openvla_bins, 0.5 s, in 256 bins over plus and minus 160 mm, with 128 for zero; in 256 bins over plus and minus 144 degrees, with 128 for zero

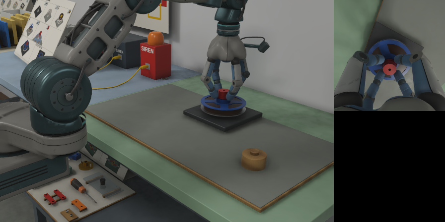R 160 -56 1111, 0 92 38, -92 14 -36, 39, tips 0 -29 157, 29 0 157, 0 29 158, -29 0 158. Base. Camera 1308, 0 -92 -38

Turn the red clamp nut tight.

128 128 128 128 130 129 46 128 131 128 124 128 128 128 123 128 132 128 128 128 128 128
